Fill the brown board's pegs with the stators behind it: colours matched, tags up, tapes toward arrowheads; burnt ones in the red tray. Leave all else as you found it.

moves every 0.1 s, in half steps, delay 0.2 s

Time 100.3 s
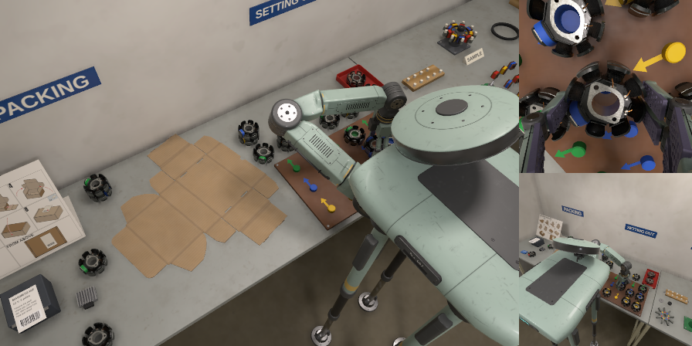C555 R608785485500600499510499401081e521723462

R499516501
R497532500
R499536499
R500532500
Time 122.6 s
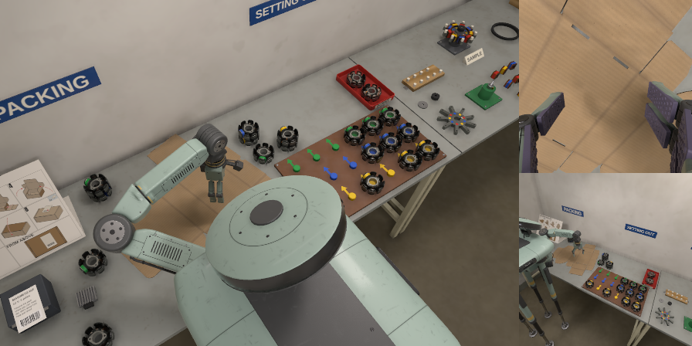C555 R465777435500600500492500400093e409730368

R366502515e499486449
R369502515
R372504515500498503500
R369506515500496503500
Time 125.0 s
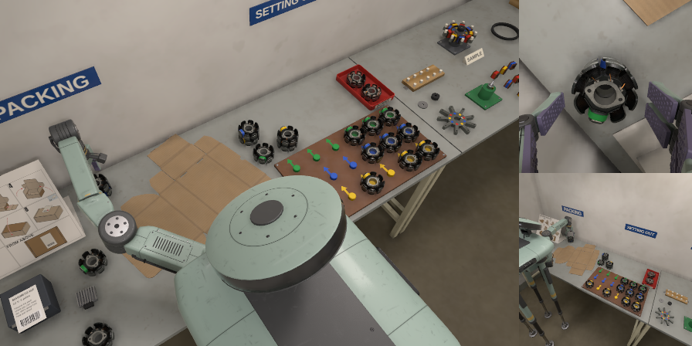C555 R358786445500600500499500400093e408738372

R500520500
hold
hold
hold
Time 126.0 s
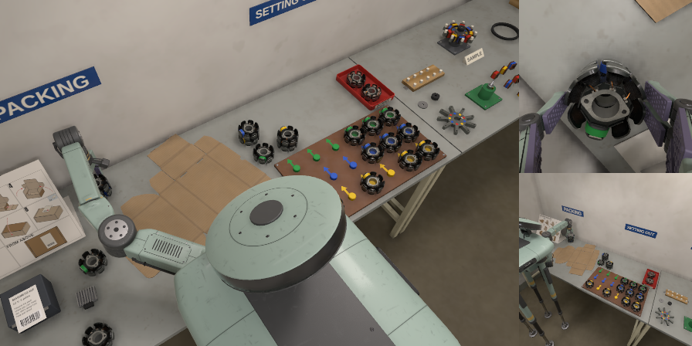C555 R358790446500600500499500400082e408740371

hold
hold
R501490499
R506472500
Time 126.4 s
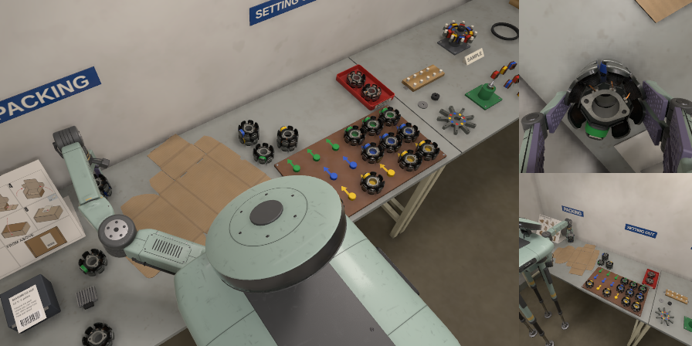C555 R358790446500600500499500400081e408740371

R526452505500502500500
R557440510500506500500
R588448516500510500500
R613468521500512500500
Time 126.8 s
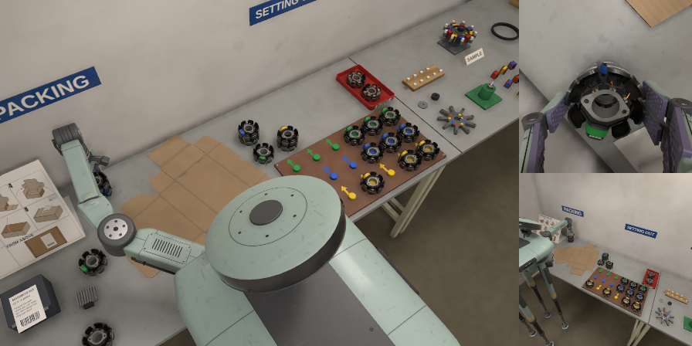C555 R362784446500600500498500400081e408736369

R628484524499512499500
R632492522500512497500
R629494522500514497500
R630494524500514497500
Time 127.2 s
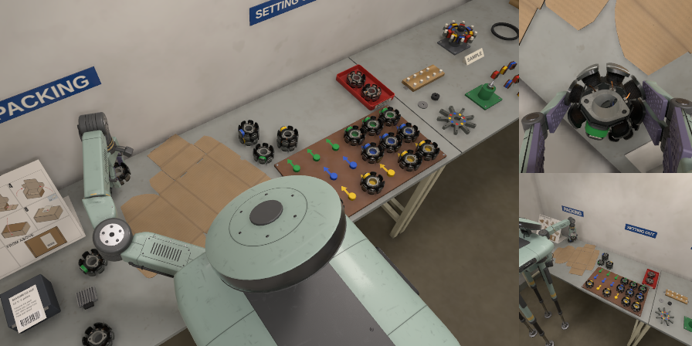C555 R387778451499600500489500401081e408733364

R632494525501514499500
R632494525500512500500
R633496524499512499500
R633496524500514497500
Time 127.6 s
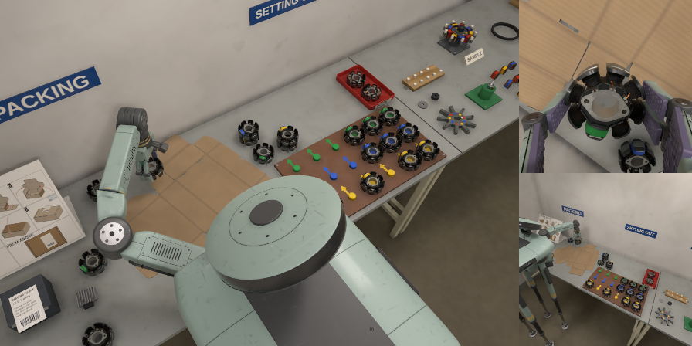C555 R415777456499600500479500402081e409732368

R633496524501514499500
R633496524501514499500
R629498525499512499500
R632498525499514499500
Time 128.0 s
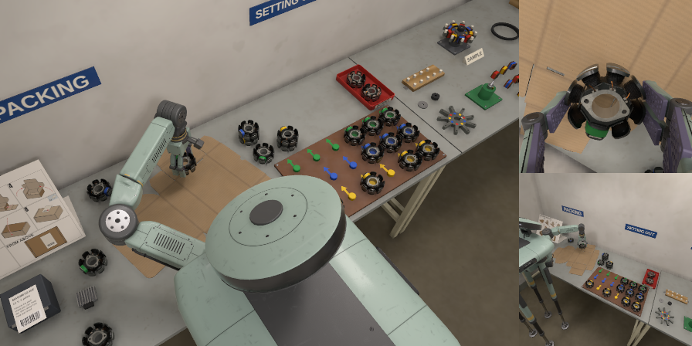C555 R443777461499600500470500405081e413730379

R630498524501514499500
R633498524501514499500
R629498522500512500500
R630500524500512500500
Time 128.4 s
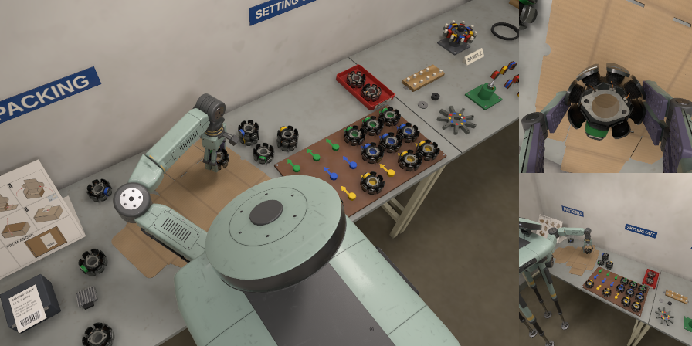C555 R472777466500600500460500408081e421727396

R632500525501512499500
R628500524501514499500
R632500522501514499500
R630502524501512499500
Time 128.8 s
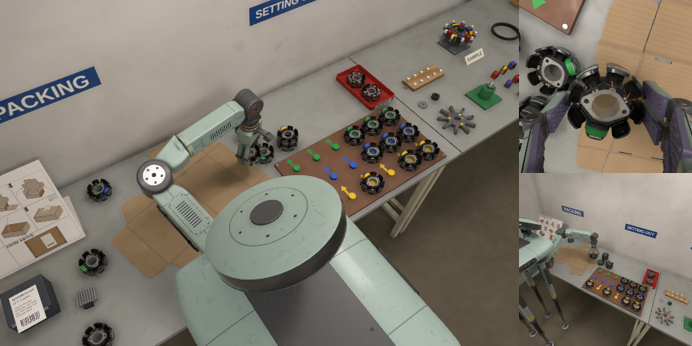C555 R500777471500600500452499412081e436726413

R630506524501512499500
R630512524501514499500
R629526522501514499500
R621542522501512499500
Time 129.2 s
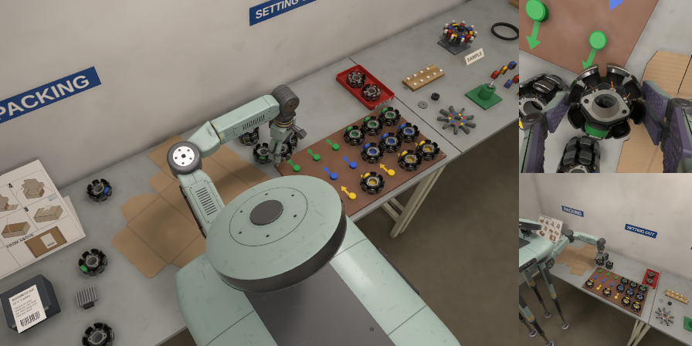C555 R529779476500600499444499417081e458726428

R604546520501510499500
R570536515503506500500
R535520507503504500500
R511506503
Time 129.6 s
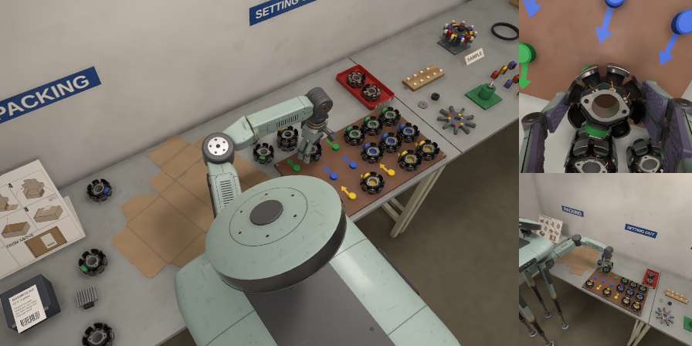C555 R553787480500600499437499422081e477731435

hold
hold
hold
hold
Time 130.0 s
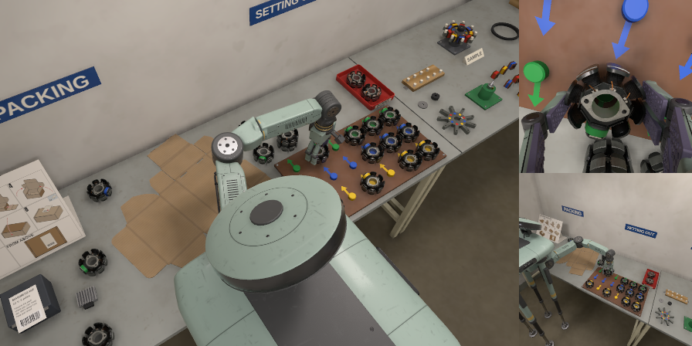C555 R556789481500600500436500423081e478732436

hold
hold
R497496500
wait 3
R500512500
R500524500
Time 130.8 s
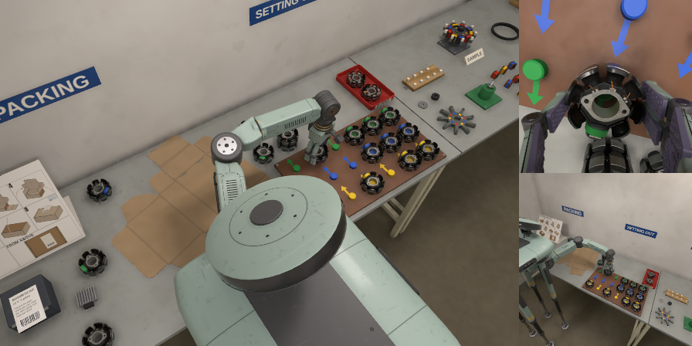C555 R556789481500600500436500423081e477732436

R500528500
R500522500
R501510499
R500502500
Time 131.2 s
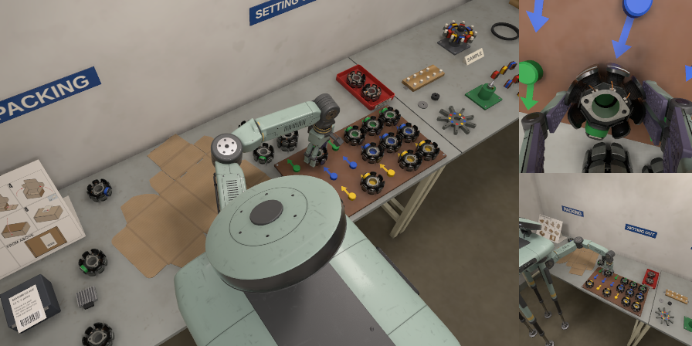C555 R556794481500600500436500423081e477735436

hold
hold
R500500500500500500512
hold
hold
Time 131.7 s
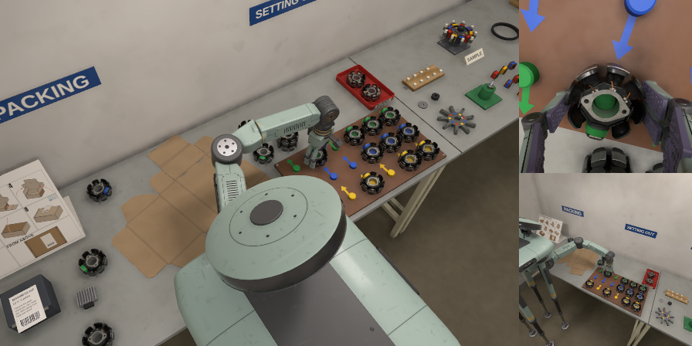C555 R556795481500600500436500423081e477735436

hold
hold
hold
R496490501500498500500
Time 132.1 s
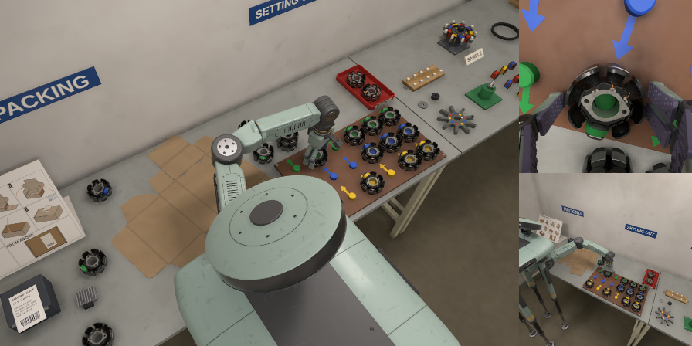C555 R556795481500600500436500423093e477735436

R487470510500492500500
R465448527500480500500
R437434550500464500500
R415440568500452500500
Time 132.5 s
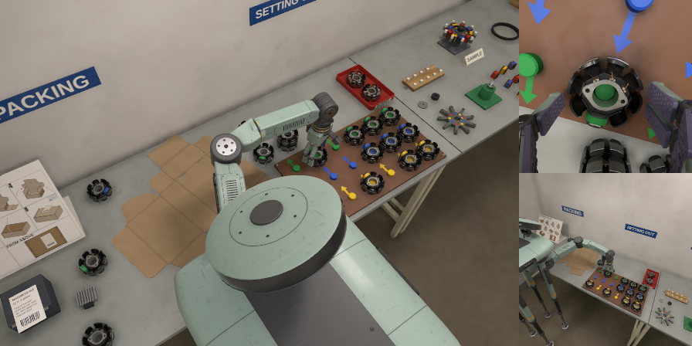C555 R552789484500600500442500419093e476732435

R404464576499446499500
R412490568500450500500
R438504546501466501500
R468506525501482501500
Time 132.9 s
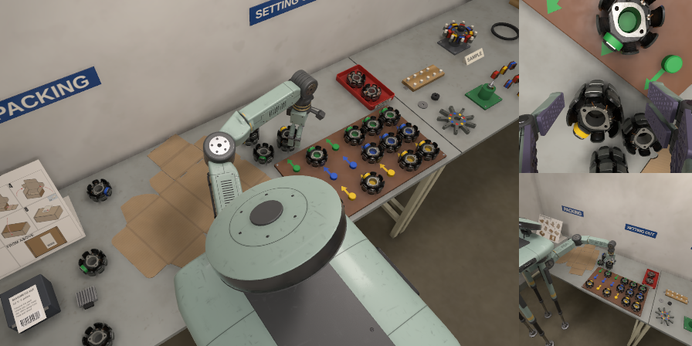C555 R535781497500600499471500404093e472729434

R487504510
hold
R501500501500500500500
R503500500
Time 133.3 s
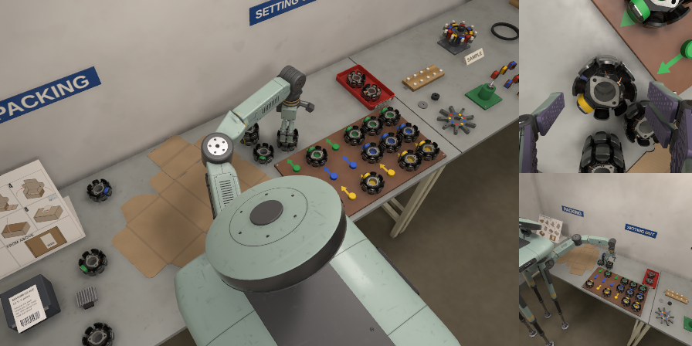C555 R529781502500600500483500401093e471729433

hold
hold
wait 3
R501520499
R501538499
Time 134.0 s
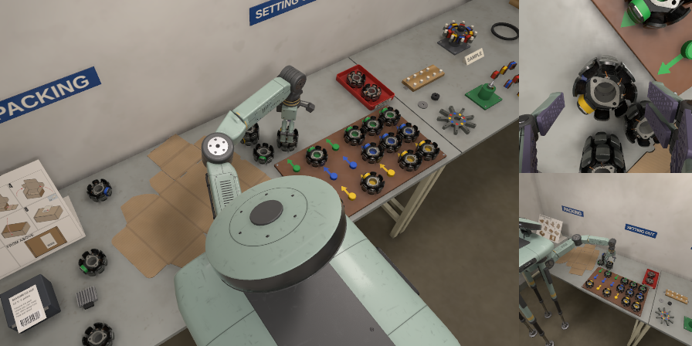C555 R529782502500600500483500401093e471729433

R499542499
R499534499
R500518500
hold
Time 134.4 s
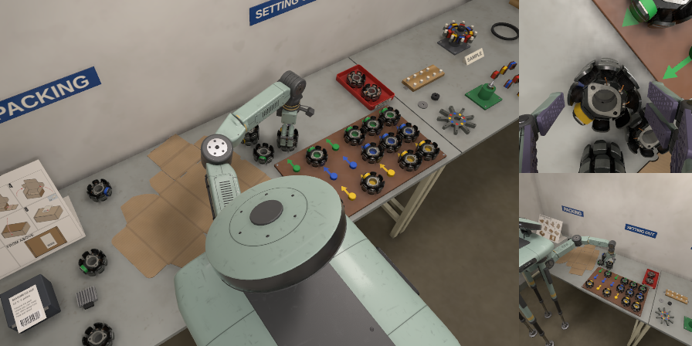C555 R529789502500600500483500401093e470733434

hold
R500500500
R500500500500500500479
hold
hold
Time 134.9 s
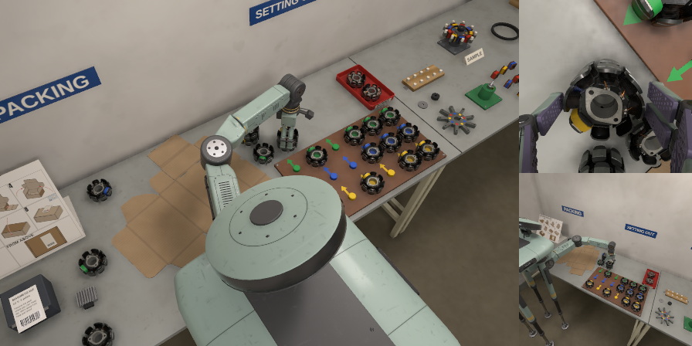C555 R529790502500600500483500401093e470733434

hold
hold
hold
hold
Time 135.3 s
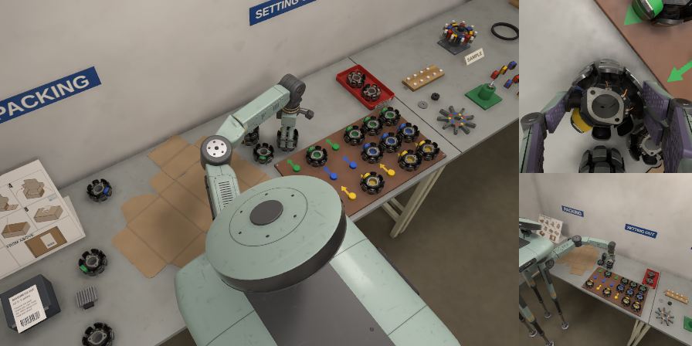C555 R529790502500600500483500401082e469733434

hold
R500498500
R501486499
R504470493
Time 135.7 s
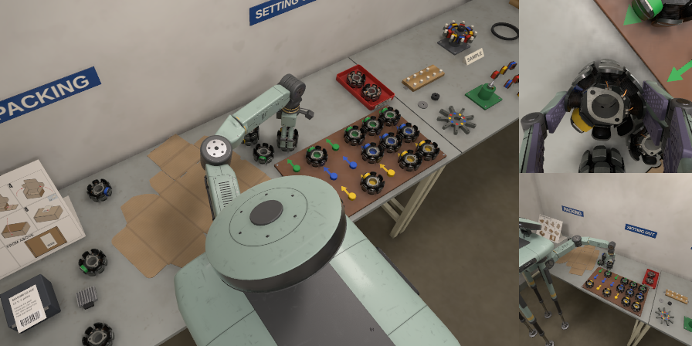C555 R529790502500600500483500401082e469733434

R521462476
R540466453500498500500
R563474427500496500500
R576484410
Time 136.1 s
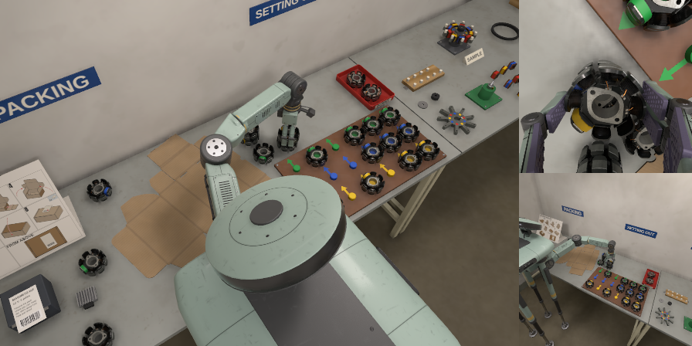C555 R532785498500600500483500401082e469730433

R588490398500498500500
R589492397500496500500
R589494397
R590498395499496499500
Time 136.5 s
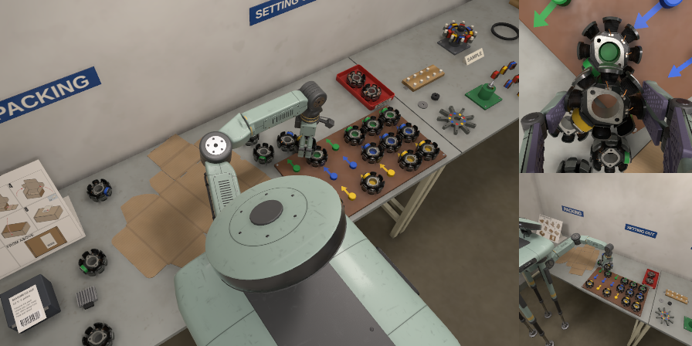C555 R546782481500600500486500401082e471726432

R588502398
R586504400499498499500
R585506398499496499500
R578506408
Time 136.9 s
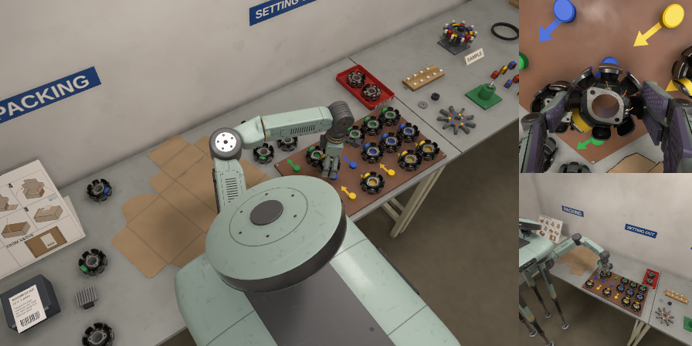C555 R568782456500600500489500401082e482722434

R557508433500498500500
R535506458
R517502483
hold
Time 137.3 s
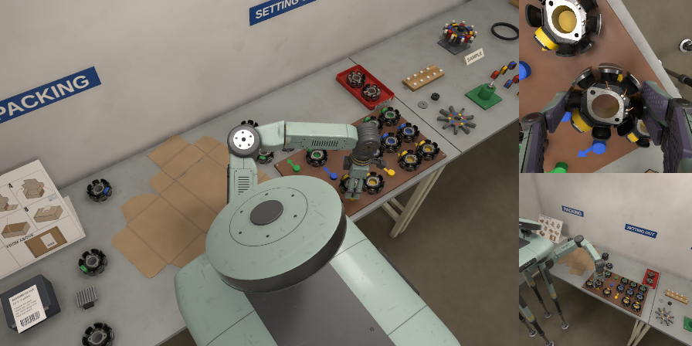C555 R582784440500600501491501400082e492721434

hold
R500498500
R500502500
R500518500
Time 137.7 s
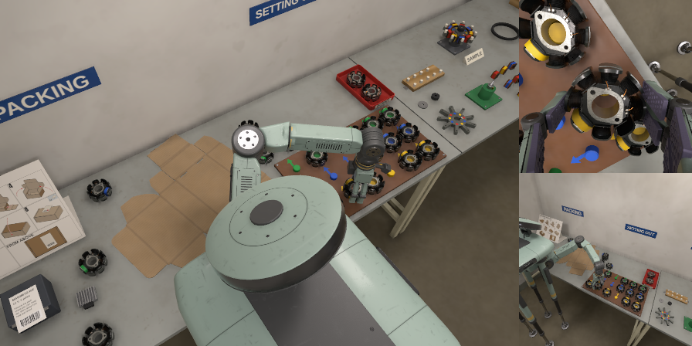C555 R584785438500600500491500400082e494721434

R500534503
R501538501
R500532500
R500524500
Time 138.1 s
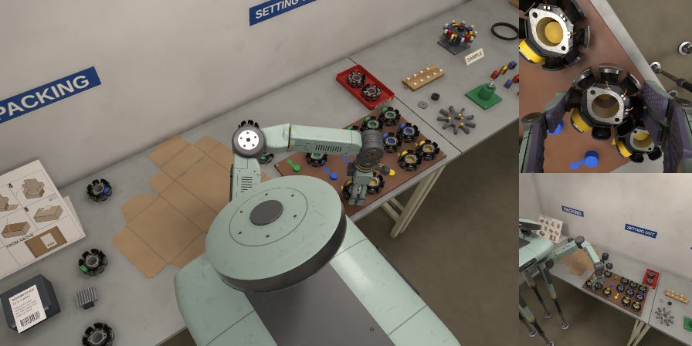C555 R584789438500600500491500400082e494723435

R499518499
R500510500
hold
hold
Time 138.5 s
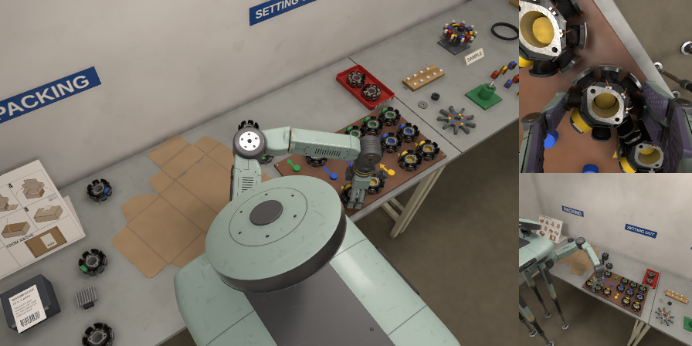C555 R584795438500600501491501400082e494726436

R500502500500500500511
hold
hold
R500500500
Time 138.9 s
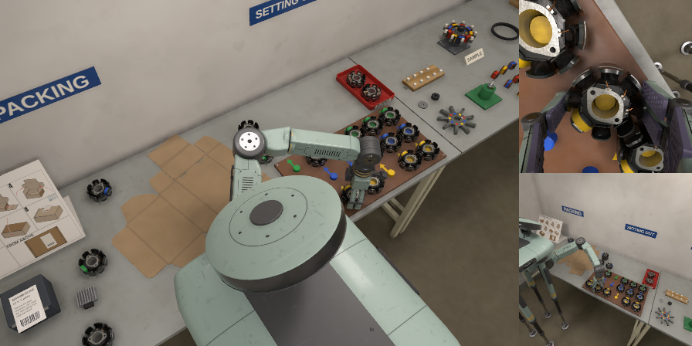C555 R584795438500600500491500400085e494726436

hold
hold
R500490500
R500472500
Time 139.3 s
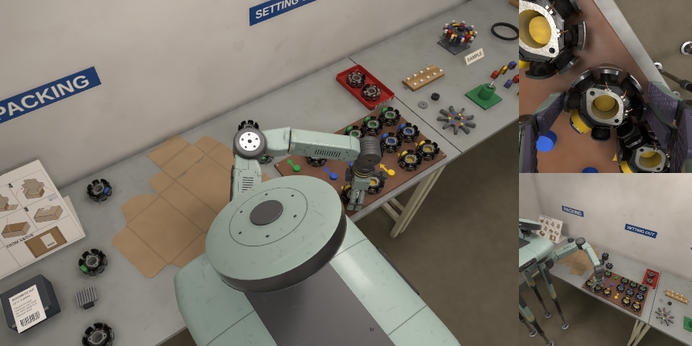C555 R584795438500600500491500400093e494726436

R500460500
R497458500
R483468500
R459482502
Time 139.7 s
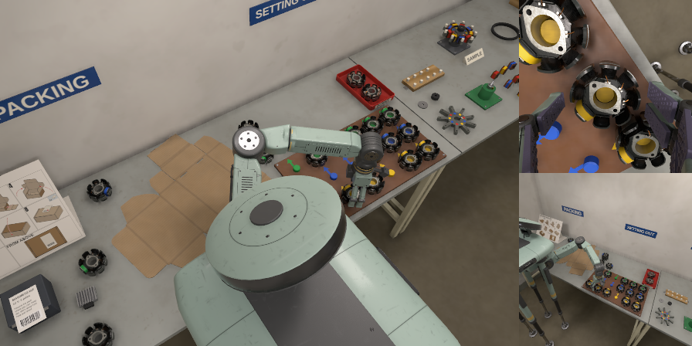C555 R584789438500600500491500400093e494724435

R428492502
R395494504
R376494505
R367494505499502501500
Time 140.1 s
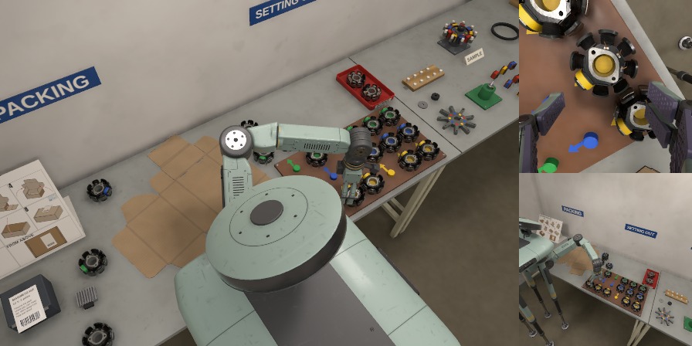C555 R569785438500600500491500400093e479721433

R367494505
R370496505499502501500
R367496505
R367496505
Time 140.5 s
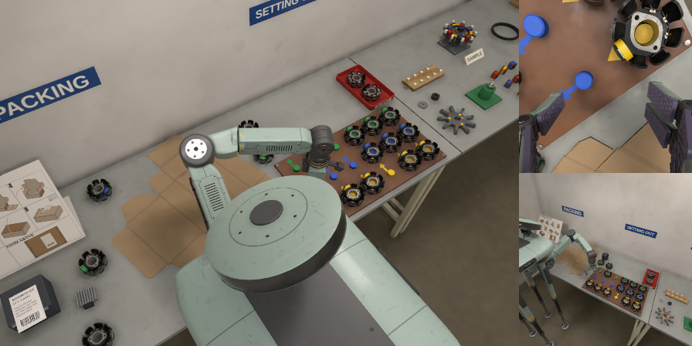C555 R544784439500600500490500401093e458721426

R366496503499502501500e397522419
R367496505e404528415
R369496506
R369498506
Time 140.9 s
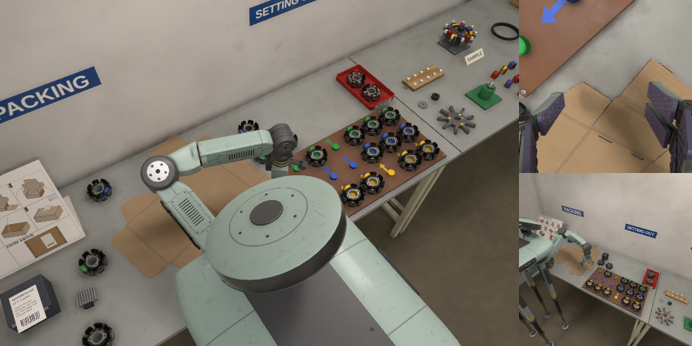C555 R515783440501600500488500401093e433724409

R364498505
R367498505499502501500
R367500505
R366500506
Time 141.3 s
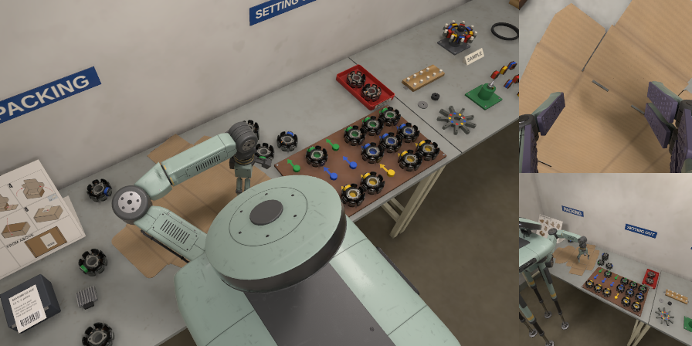C555 R483782441501600500488500401093e414732384

R366500506501502501500
R367502505e483496422
R366504506e491486432
R366502506e494496446
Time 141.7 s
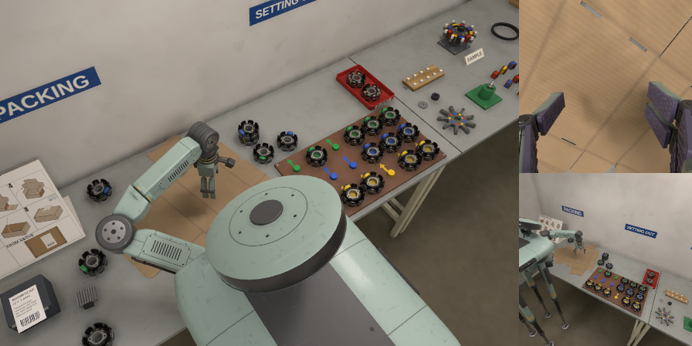C555 R458782442501600500486500401093e408736370

R369502506
R366504506500502503500
R366504506
R369506506
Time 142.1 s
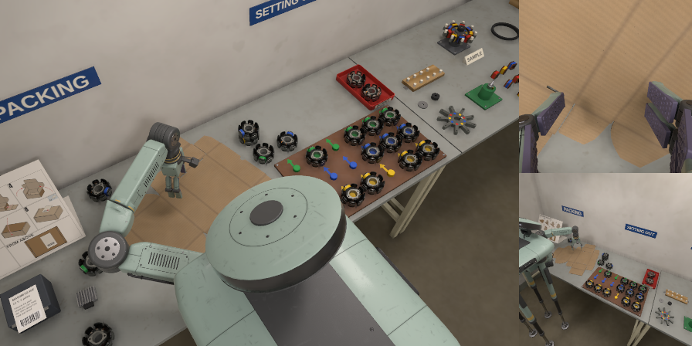C555 R429783443501600500486500401093e406736357

R370506508
R369506506499502501500
R369506506
R367508508
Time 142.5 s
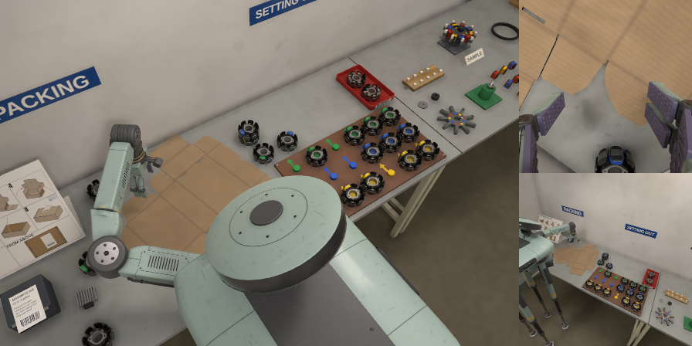C555 R397784444501600499485500401093e406738356

R370512508
R377518509503502503500
R395522507
R425522505
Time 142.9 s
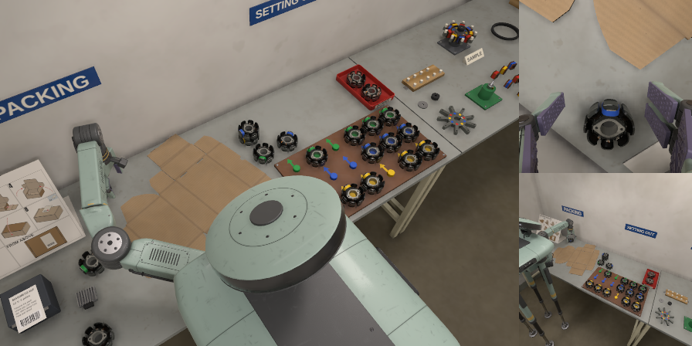C555 R369786445501600500484500401093e407739365

R459516505500500503500
hold
hold
hold
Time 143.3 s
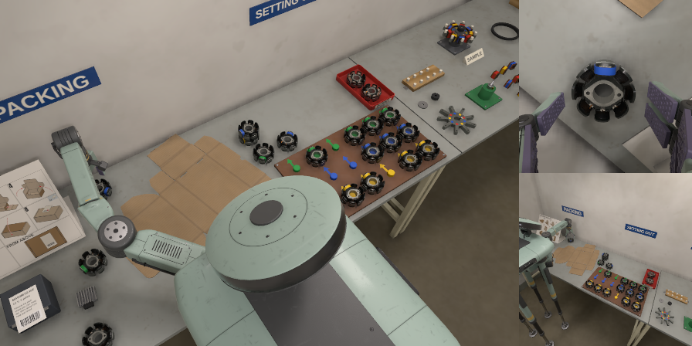C555 R358790445501600500483500401093e408741371

hold
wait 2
R500500503
hold
hold
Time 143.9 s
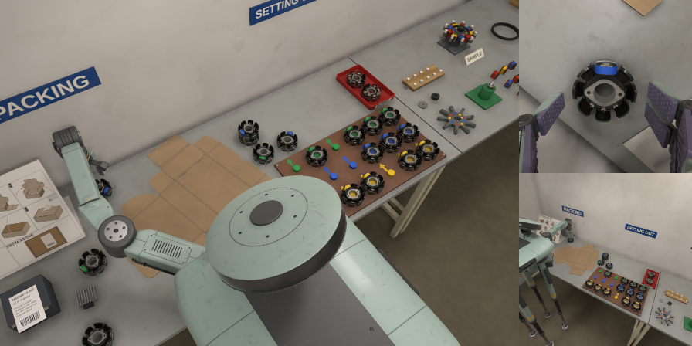C555 R358790445500600500484500401093e408741371

hold
R500520500
R499538499
R499542499
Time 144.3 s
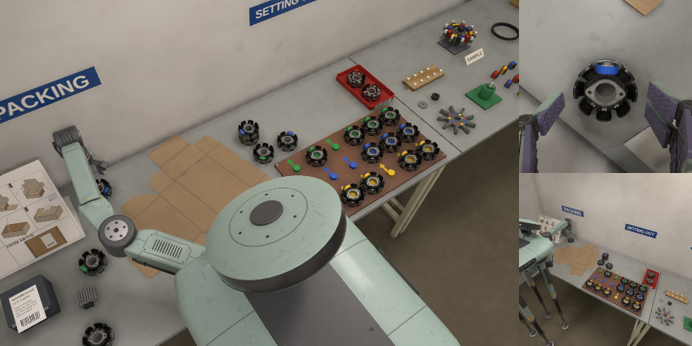C555 R358791446500600500483500401093e408742371

R500532500
R500520500
hold
hold
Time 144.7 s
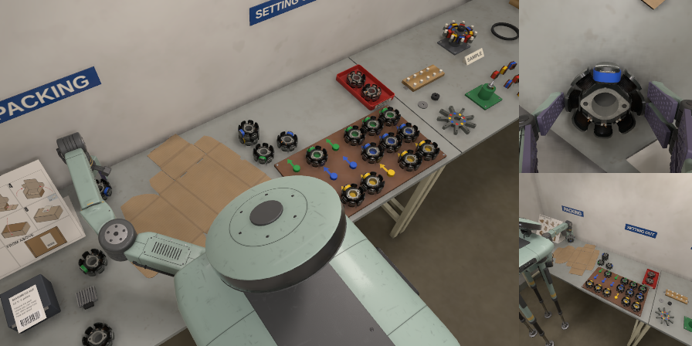C555 R358798445500600500484500401093e407745370

hold
hold
R500500500500500500479
hold
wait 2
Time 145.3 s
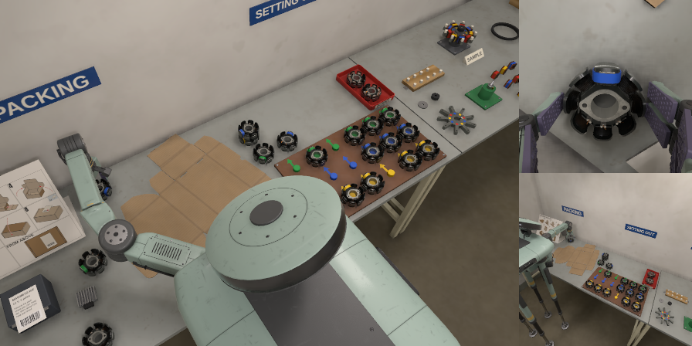C555 R358798445500600500484500401091e407745370

R500500500
hold
hold
hold
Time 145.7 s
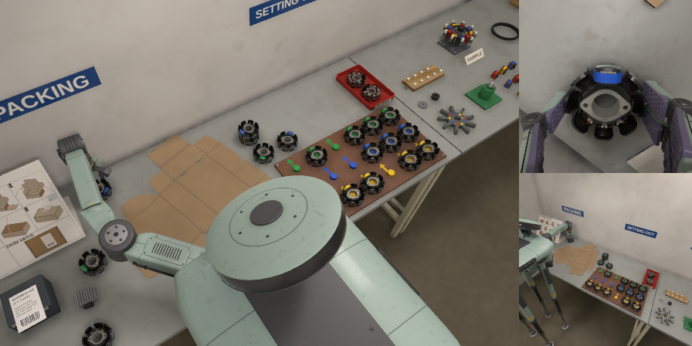C555 R358798445500600500484500401082e407745370

R503496500
R514480500500496500500
R531458500500488500500
R566438500500476500500
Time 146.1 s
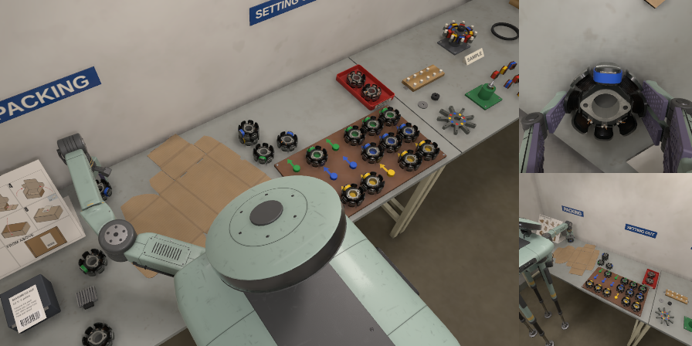C555 R358798445500600500484500401082e407745370

R599430501500466500500
R619446501500458500500
R632466502500454497500
R632484500500454497500
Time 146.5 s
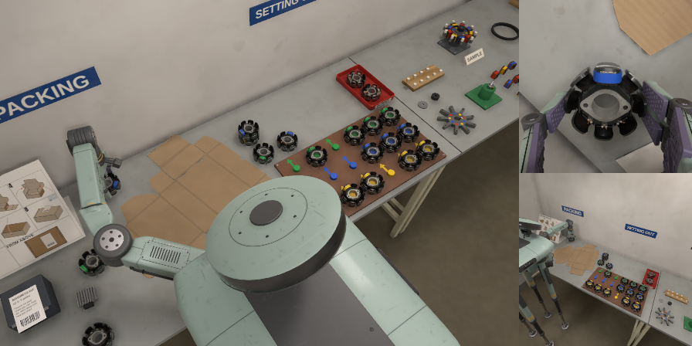C555 R375786446499600500504500400082e406738360

R636490501500452497500
R636492501500452497500
R634494502500452497500e502492507
R632496502500454497500e503490517
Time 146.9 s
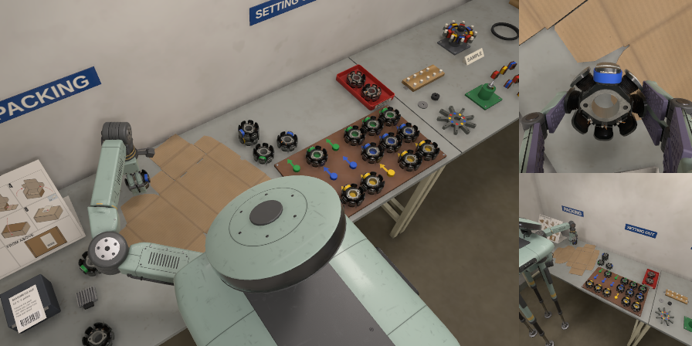C555 R404783446499600500539501408082e407735356

R634496502500454497500
R634496502500454497500
R634496502500454497500
R633498501499454499500
